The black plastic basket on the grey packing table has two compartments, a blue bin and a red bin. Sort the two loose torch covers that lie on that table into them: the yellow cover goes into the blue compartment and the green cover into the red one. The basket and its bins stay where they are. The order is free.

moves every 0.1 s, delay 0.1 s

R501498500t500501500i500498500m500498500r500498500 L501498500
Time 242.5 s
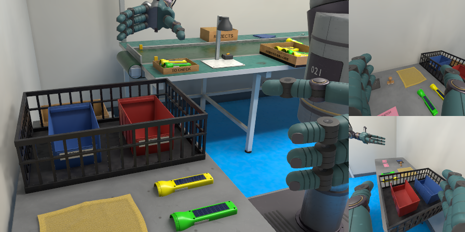C524 R478553566490522403401490508202t500381732i537616735m500616735r463616735e553443643 L549551369401512510509493599202t500620732i537383734m500383734r463383734e660434381

Rt500495496i500495500m500495500r500496500
Rt500516506i500479506m500487504r500496500
Rt500531510i500479505m500486503r500495500
Rt500531510i500479505m500487503r500494501
Rt500532508i500479504m500491501r500493501
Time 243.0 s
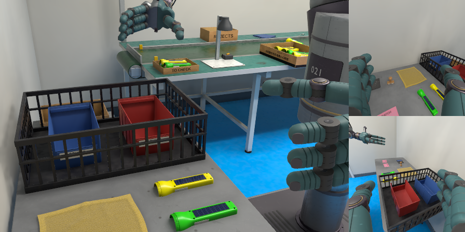C524 R478553566491522403401490507194t500386733i537604738m500608737r463612735e552443643 L549551368401512510509493599202t500620732i537383734m500383734r463383734e660434381

Rt500532506i500479503m500492501r500493501
Rt500532504i500481502m500492500r500494500
Rt500526502i500487500m500493500r500494500
Rt500518500i500491499m500493500r500494500
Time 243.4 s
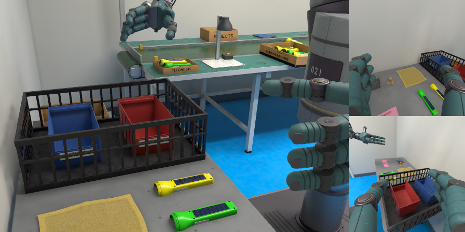C524 R478553566491522403401490507142t500425744i537578743m500595739r463604736e552443643 L549551368401512510509493599202t500620732i537383734m500383734r463383734e660434381

Rt500512499i500493499m500493500r500494500
Rt500509498i500493498m500494499r500494499
Rt500510497i500493498m500494499r500494499
Rt500511496i500493498m500494498r500494499
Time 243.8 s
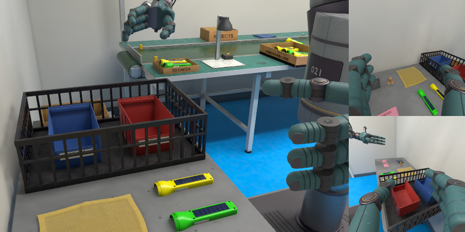C524 R478553566491522403401490507109t500448745i537565742m500585738r463595736e552443643 L549551368401512510509493599202t500620732i537383734m500383734r463383734e660434381

Rt500512496i500493498m500494499r500493500
Rt500512495i500493498m500494499r500495500
R502497501t500512495i500494498m500493499
Rt500512494i500494497m500494498
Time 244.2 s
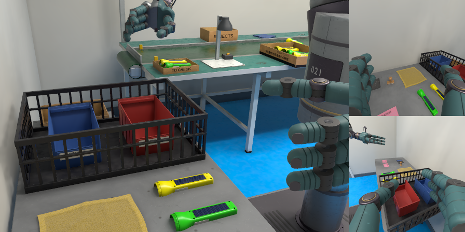C524 R478553566491522403401490507088t500461740i537556739m500578737r463587735e552443643 L549551368401512510509493599202t500620732i537383734m500383734r463383734e660434381

Rt500511493i500495497m500495498
Rt500508495i500495497m500497499
hold
R503499498500501500500
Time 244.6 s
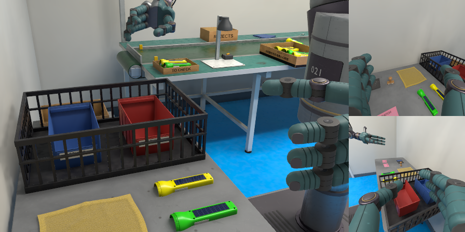C524 R478552566490522403401490508067t500475733i537548735m500570735r463586735e553442643 L549551369401512510509493599202t500620732i537383734m500383734r463383734e660434381

R509501486501504497500
R515503473503509494500
R519504463504512491500 L502499500
R521504461505514490500
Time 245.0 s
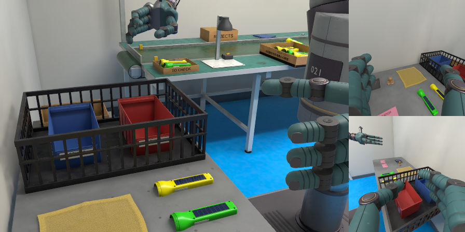C524 R480554560485524404401495514066t500476732i537547734m500570735r463586735e554438643 L549551369401512510509493599202t500620732i537383734m500383734r463383734e660434381

R520504463506514489500
R519504467506514489500
R518504468505514489500
R518504469505514489500
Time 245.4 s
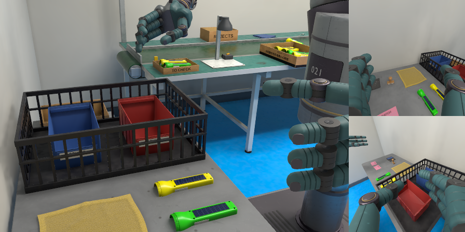C524 R487557544469534411407509536065t500476732i537547734m500570735r463586735e559426639 L549551368401512510509493599202t500620732i537383734m500383734r463383734e660434381

R517503470505514489500
R516502471506514489500
R516502471505513489500
R515503473505512489500
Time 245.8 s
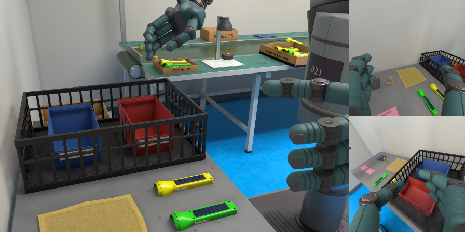C524 R494560531456546423420520557065t500476732i537547734m500570735r463586735e562417633 L549551368401512510509493599202t500620732i537383734m500383734r463383734e660434381

R513503474505512490500
R513502474505512490500
R513502475504513490500
R512502477504513491500
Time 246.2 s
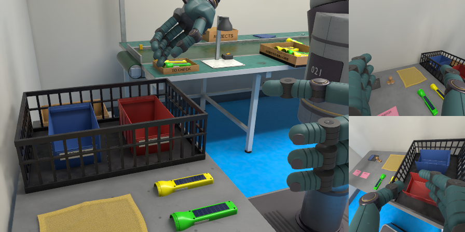C524 R499562520451558435436527572065t500476732i537547734m500570735r463586735e561409619 L549552368401512510509493599202t500620732i537383734m500383734r463383734e660434381

R510502480504511492500
R507501485504507494500e501486458
R504500491503505496500e503487461
R503500494502504497500e505488461
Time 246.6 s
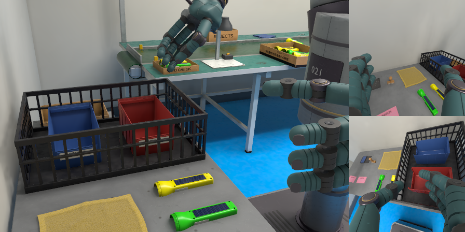C524 R504564511449568447452530583065t500476732i537547734m500570735r463586735e560403600 L549552368401512509509493599202t500620732i537383734m500383734r463383734e660434381

R503500495501504497500e507488457
R503499494501504498500e509488453
R503499493502504498500e510489452
R503500494502504498500e512490452
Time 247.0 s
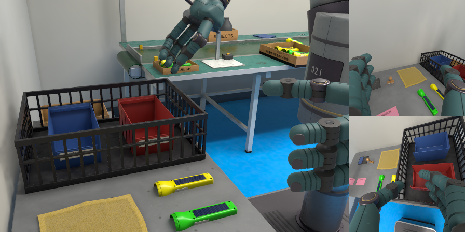C524 R505565508449570450458531586065t500476732i537547734m500570735r463586735e564397584 L549551368401512509509493599202t500620732i537383734m500383734r463383734e660434381

R503500494502504497500e514491451
R504500492503505497500e517491448
R504499491503506497500e520492446
R505501491503506497500e522495447
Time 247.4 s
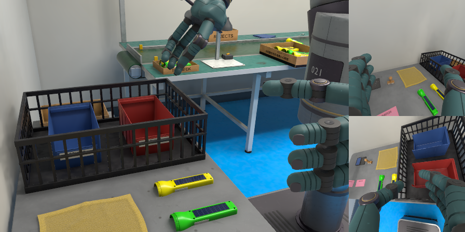C524 R506565504450574454465531588065t500476732i537547734m500570735r463586735e569393566 L549551368401512509509493599202t500620732i537383734m500383734r463383734e660434381

R505501491503506497500e522497451
R505500491503506497500e522498454
R505500489503506497500e525499452
R508502485503508495500e531502447
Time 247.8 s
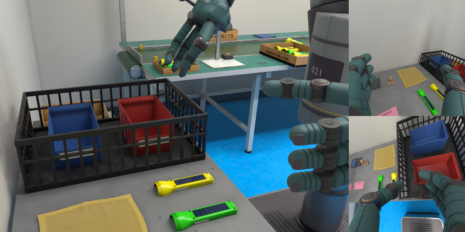C524 R508566500451578461474530592065t500476732i537547734m500570735r463586735e579390548 L549551368401512510509493599202t500620732i537383734m500383734r463383734e660434381

R509503480503510494500e534503447
R510503476504511493500e535505449
R512504472506513491500e534506453
R514504467506515490500e529508459
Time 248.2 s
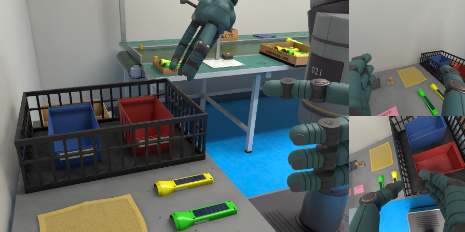C524 R512568492455584470489528595065t500476732i537547734m500570735r463586735e591391529 L549552368401512510509493599202t500620732i537383734m500383734r463383734e660434381

R516505464506515490500
R518507461505514491500
R520509457504512492500e501517476
R520512455502508494500e494519478
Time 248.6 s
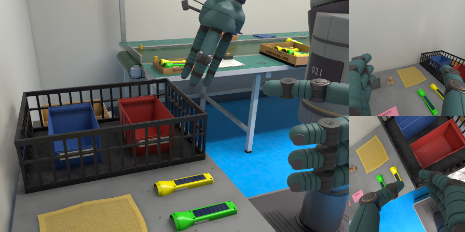C524 R518571476464592488516519597065t500476732i537547734m500570735r463586735e600394516 L549552368401512510509493599202t500620732i537383734m500383734r463383734e660434381

R519518456e494522476
R519526460499500500500e494526473
R517535466e494531470
R513542473e492535470
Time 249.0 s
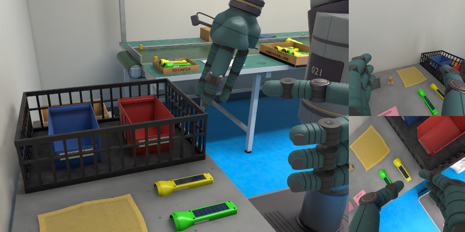C524 R527580457468595495525514596065t500476732i537547734m500570735r463586735e600403505 L549552368401512509509493599202t500620732i537383734m500383734r463383734e660434381

R509548483e489539471
R505547493
R503541500
R501528502
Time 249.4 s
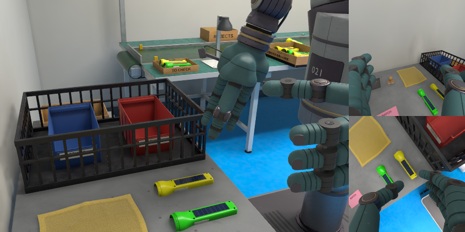C524 R531600448468595495525514596065t500476732i537547734m500570735r463586735e597419492 L549552368401512509509493599202t500620732i537383734m500383734r463383734e660434381

R501512503
hold
R501498503
hold
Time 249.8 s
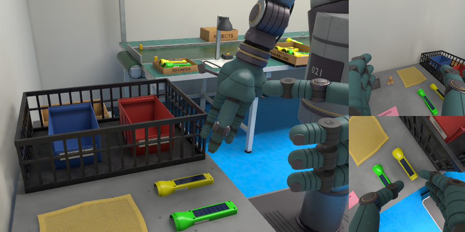C524 R531608448468594493524515596065t500476732i537547734m500570735r463586735e598425487 L549551368401512510509493599202t500620732i537383734m500383734r463383734e660434381

hold
hold
R500499502
hold
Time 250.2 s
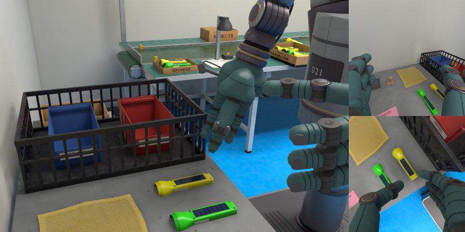C524 R531608448468594493524516596065t500476732i537547734m500570735r463586735e598425487 L549552368401512510509493599202t500620732i537383734m500383734r463383734e660434381

hold
hold
R492505497501500496500
R483512494502499493500e439518526
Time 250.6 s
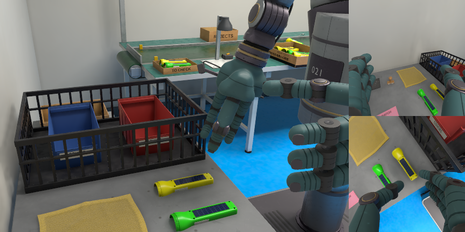C524 R531608449468594492524516596065t500476732i537547734m500570735r463586735e598425487 L549552368401512510509493599202t500620732i537383734m500383734r463383734e660434381

R476515494503499491500e430525532
R478514493502499490500 L499498502
R479511493502499490500
R478514493502499489500
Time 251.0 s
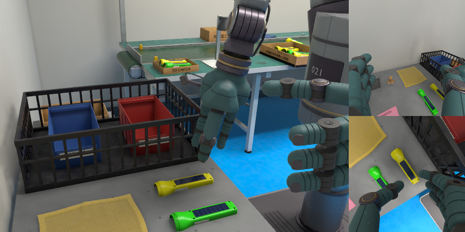C524 R524614446477597497525508597065t500476732i537547734m500570735r463586735e573434498 L549552368401512509509493599202t500620732i537383734m500383734r463383734e660434381

R474520491502499488500
R474528492501498488500e454568524 L501498501
R481535494499499493500e467563518
R488536498498500498500e481550510
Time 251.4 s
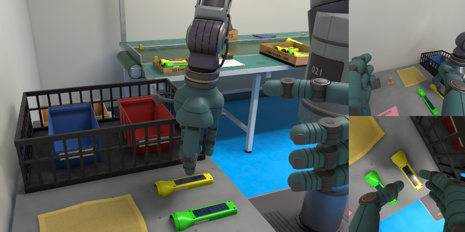C524 R514623442497600505523496597065t500476732i537547734m500570735r463586735e552456509 L549552368401513509509493599202t500620732i537383734m500383734r463383734e660434381

R496529499e493532502
R500519499e499518498
R501512500e501511496
R501506501e501507497
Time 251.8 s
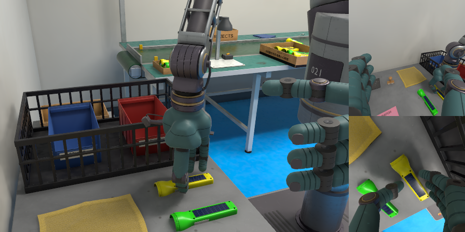C524 R510637441500600504523496597065t500476732i537547734m500570735r463586735e547472511 L549551368401512510509493599202t500620732i537383734m500383734r463383734e660434381

Re501504499
R501502502t500499501
Rt500497502 L500498502
Rt500496503
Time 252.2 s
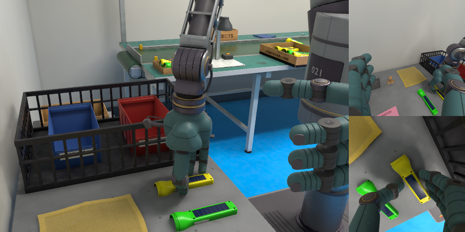C524 R510638440499600502523498597064t500478731i537547734m500570735r463586735e547472511 L549552368401512510509493599202t500620732i537383734m500383734r463383734e660434381

Rt500495504i500493502m500485500
Rt500493504i500492502m500487501
Rt500492503i500492501m500487501 L500498501
Rt500491502i500489500m500489501
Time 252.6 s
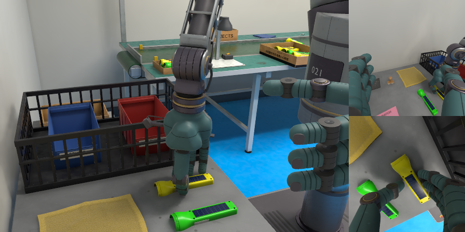C524 R510638441499600502523498597054t500478733i537542736m500560735r463586735e547472511 L549551368401512510509493599202t500620732i537383734m500383734r463383734e660434381

Rt500491501i500488499m500488500
Rt500491500i500488499m500487500
Rt500493500i500488499m500487499
Rt500496500i500488498m500486499
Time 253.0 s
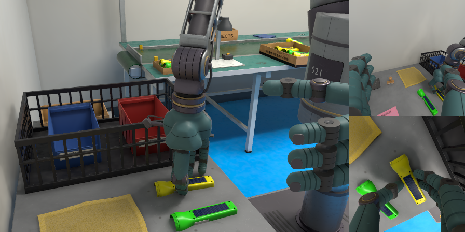C524 R510638441499600502523498597046t500475732i537530736m500549736r463586735e546472511 L549551368401512510509493599202t500620732i537383734m500383734r463383734e660434381

Rt500501500i500487497m500485498
Rt500506500i500487496m500485497
Rt500512500m500484496
Rt500513500
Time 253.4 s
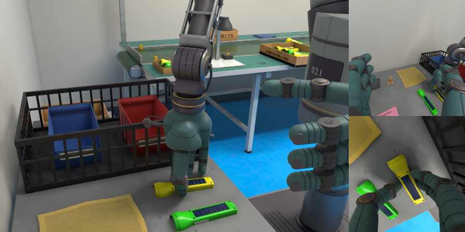C524 R510638441499600502523498597043t500471732i537523735m500542736r463586735e546472511 L549551368401512510509493599202t500620732i537383734m500383734r463383734e660434381

Rt500513500
R502502501
R502500502
R502495502
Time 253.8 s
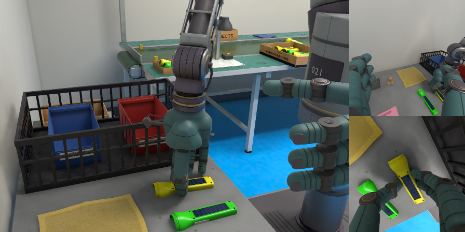C524 R510637440498600502523499597042t500472735i537523735m500542736r463586735e547471511 L549551368401512510509493599202t500620732i537383734m500383734r463383734e660434381

R502486502
R501473502500500500500t500507494
R501459501499500501500t500506495e504469505
R502450502498500503500t500506495e506459506
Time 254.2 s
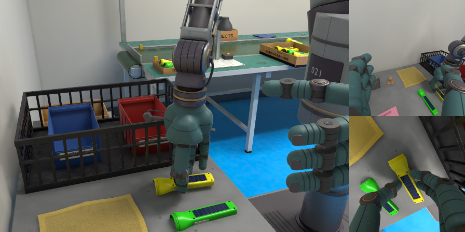C524 R510632441498600502523498597042t500470736i537521735m500540735r463586735e547466513 L549552368401512510509493599202t500620732i537383734m500383734r463383734e660434381

R503446501496500504500t500514492e509452509
R502446502495500506500t500522491m499490498e512450512
R501447503494500507500t500528489i499494498e515450513
R499447505494500507500e516453514
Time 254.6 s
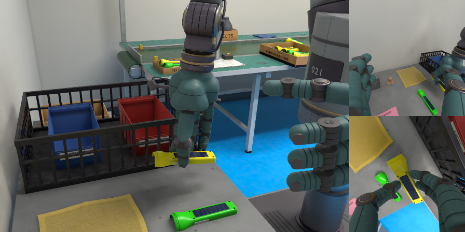C524 R511610441491599495523507597042t500469733i537520734m500539735r463586735e551443517 L549551368401512510509493599202t500620732i537383734m500383734r463383734e660434381

R493448508494500506500e515457517
R487454511495500505500t500504501
R484463512496500504500t500506502
R485474511498500503500t500509502
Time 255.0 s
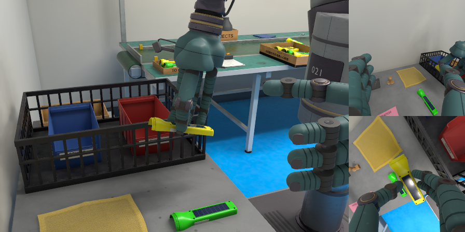C524 R508591442481597485522519596041t500474731i537525736m500544736r463586735e559421525 L549551368401512510509493599202t500620732i537383734m500383734r463383734e660434381

R492487506t500517498
Rt500524493
Rt500526490
hold
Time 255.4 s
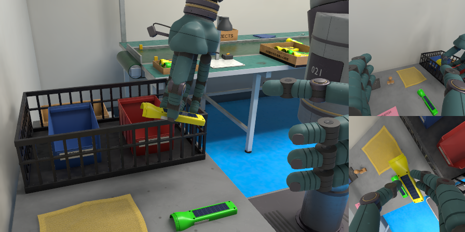C524 R503582445478596482521522595041t500471736i537522735m500540736r463586735e559417530 L549551368401512510509493599202t500620732i537383734m500383734r463383734e660434381

R496498504500499500500
R485497511501496501500
R473497518502491502500
R464498523503487503500
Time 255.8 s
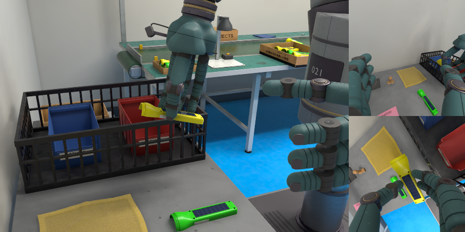C524 R501582447477596483518521596041t500475735i537525736m500544736r463586735e558418531 L549551368401512510509493599202t500620732i537383734m500383734r463383734e660434381

R461499525504485504500e479515522
R461498524504484505500e481515520
R465497522504484505500e483514520
R466497521504484505500e484515519
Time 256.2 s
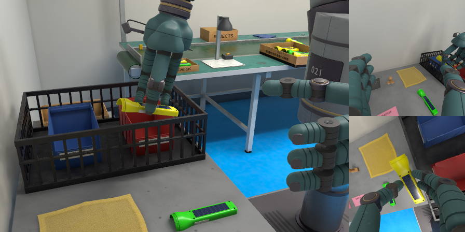C524 R484582457476596484495515599041t500475734i537526736m500544736r463586735e550423542 L549551368401512510509493599202t500620732i537383734m500383734r463383734e660434381

R467497521504484505500e485515518
R468497520504484505500e485516518
R468498520504485504500e486517517
R469498520505485503500
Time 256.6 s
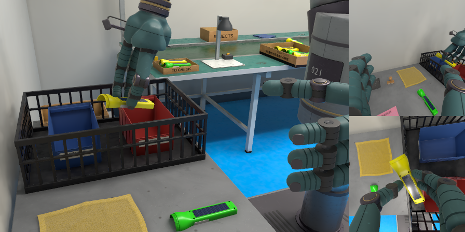C524 R469581465473595484470507595041t500475734i537526736m500544736r463586735e543428551 L549551368401512510509493599202t500620732i537383734m500383734r463383734e660434381

R469498519506485502500
R469497519507485501500
R468498519507485500500
R467499519508485499500
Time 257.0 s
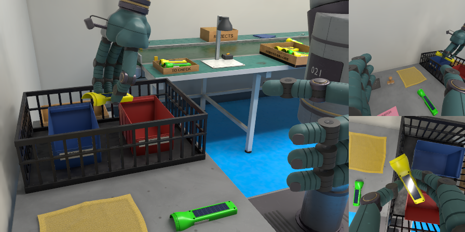C524 R457581472474596487451499587041t500475734i537526736m500544736r463586735e537436558 L549551368401512510509493599202t500620732i537383734m500383734r463383734e660434381

R466501519508485498500
R465503520508486497500
R465507521507487497500
R469509517506491498500
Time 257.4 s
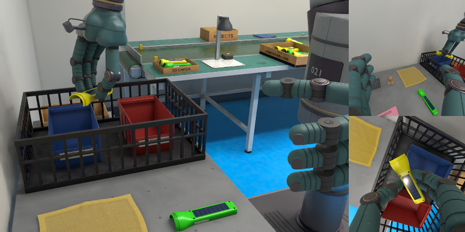C524 R441582482482598494429491570041t500475734i537526736m500544736r463586735e531452559 L549551368401512510509493599202t500620732i537383734m500383734r463383734e660434381

R472511516505494498500
R475510514505496499500
R479511512504498500500
R484510508503500501500
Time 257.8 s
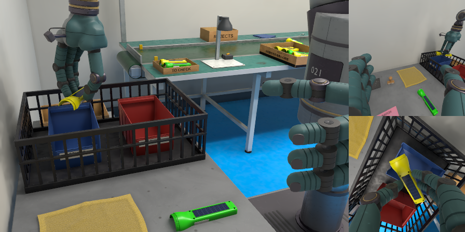C524 R428587489489599500421492561041t500475734i537526736m500544736r463586735e529472550 L549551368401512509509493599202t500620732i537383734m500383734r463383734e660434381

R491506505
R498501502501500502500
R500498501501500502500
hold
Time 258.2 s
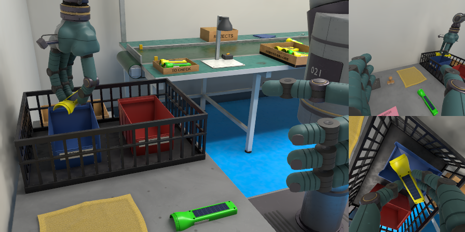C524 R424591492490600501421491560041t500475734i537526736m500544736r463586735e530484543 L549552368401512510509493599202t500620732i537383734m500383734r463383734e660434381

hold
R502498501
hold
R503497502
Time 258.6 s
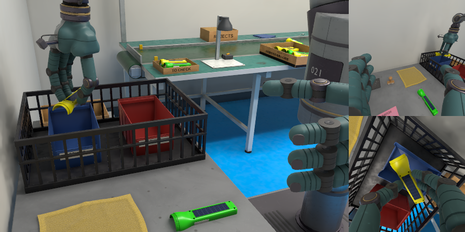C524 R423591491489599502421490560041t500475734i537526736m500544736r463586735e530484542 L549552368401512510509493599202t500620732i537383734m500383734r463383734e660434381

R505497502
hold
hold
hold
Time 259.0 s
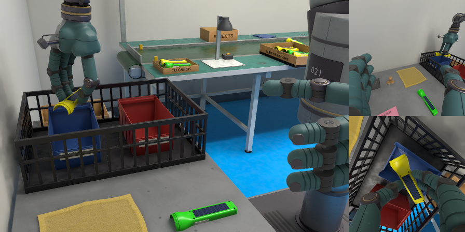C524 R424590491489599503421490560041t500475734i537526736m500544736r463586735e530482543 L549551368401512510509493599202t500620732i537383734m500383734r463383734e660434381

hold
R498497499497505501500
R494497497494510502500
R496497499495508501500
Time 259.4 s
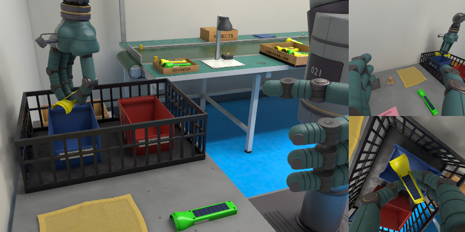C524 R423590490488599500424491564041t500475734i537526736m500544736r463586735e530482543 L549551368401512510509493599202t500620732i537383734m500383734r463383734e660434381

hold
hold
hold
hold
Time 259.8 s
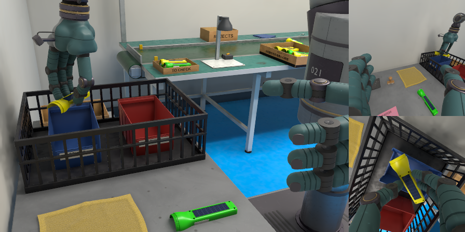C524 R422590490488599498427492568041t500475734i537526736m500544736r463586735e530483544 L549551368401512510509493599202t500620732i537383734m500383734r463383734e660434381

hold
R502499503
hold
R503498503
hold
